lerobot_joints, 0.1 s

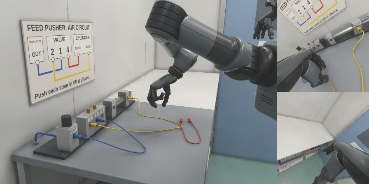R joints 82 67 -33 98 -105 102 -137, 536 -151 380, 0 0 -100, 100 0 0, 96, tips 17 -13 122, 29 106 124, 6 107 125, -18 107 121. L joints 62 125 -70 136 -107 87 -60, 335 423 113, 1 -1 -100, -5 -100 1, 21, tips 17 -28 124, 25 -65 125, 6 -65 124, -13 -40 67. Torso joints 620. Base. Camera -625 645 430, 96 -13 -26, -13 -99 0
{"right_j1.pos": 81.5, "right_j2.pos": 66.8, "right_j3.pos": -33.4, "right_j4.pos": 97.8, "right_j5.pos": -104.9, "right_j6.pos": 102.2, "right_j7.pos": -137.2, "right_grip.pos": 100, "right_thumb_x.pos": 16.8, "right_thumb_y.pos": -12.7, "right_thumb_z.pos": 121.9, "right_index_x.pos": 29.1, "right_index_y.pos": 105.9, "right_index_z.pos": 123.5, "right_middle_x.pos": 5.6, "right_middle_y.pos": 107.0, "right_middle_z.pos": 124.6, "right_ring_x.pos": -18.0, "right_ring_y.pos": 106.8, "right_ring_z.pos": 121.1, "left_j1.pos": 62.0, "left_j2.pos": 124.7, "left_j3.pos": -70.3, "left_j4.pos": 136.2, "left_j5.pos": -107.0, "left_j6.pos": 87.4, "left_j7.pos": -60.0, "left_grip.pos": 22, "left_thumb_x.pos": 17.0, "left_thumb_y.pos": -27.9, "left_thumb_z.pos": 123.6, "left_index_x.pos": 25.2, "left_index_y.pos": -65.2, "left_index_z.pos": 124.5, "left_middle_x.pos": 5.6, "left_middle_y.pos": -65.1, "left_middle_z.pos": 124.3, "left_ring_x.pos": -13.1, "left_ring_y.pos": -40.3, "left_ring_z.pos": 66.8, "t1.pos": 620.5, "forward.pos": 0.0, "left.pos": 0.0, "turn_left.pos": 0.0}

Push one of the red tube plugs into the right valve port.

{"right_j1.pos": 81.6, "right_j2.pos": 66.7, "right_j3.pos": -33.5, "right_j4.pos": 97.7, "right_j5.pos": -105.0, "right_j6.pos": 102.2, "right_j7.pos": -137.3, "right_grip.pos": 100, "right_thumb_x.pos": 16.8, "right_thumb_y.pos": -12.7, "right_thumb_z.pos": 121.9, "right_index_x.pos": 29.1, "right_index_y.pos": 105.9, "right_index_z.pos": 123.5, "right_middle_x.pos": 5.6, "right_middle_y.pos": 107.0, "right_middle_z.pos": 124.6, "right_ring_x.pos": -18.0, "right_ring_y.pos": 106.8, "right_ring_z.pos": 121.1, "left_j1.pos": 61.4, "left_j2.pos": 116.0, "left_j3.pos": -67.6, "left_j4.pos": 139.0, "left_j5.pos": -110.9, "left_j6.pos": 87.7, "left_j7.pos": -61.6, "left_grip.pos": 21, "left_thumb_x.pos": 17.1, "left_thumb_y.pos": -27.5, "left_thumb_z.pos": 123.8, "left_index_x.pos": 25.0, "left_index_y.pos": -65.2, "left_index_z.pos": 124.5, "left_middle_x.pos": 5.6, "left_middle_y.pos": -65.1, "left_middle_z.pos": 124.2, "left_ring_x.pos": -13.3, "left_ring_y.pos": -40.3, "left_ring_z.pos": 66.9, "t1.pos": 620.5, "forward.pos": -0.1, "left.pos": 0.0, "turn_left.pos": 0.0}
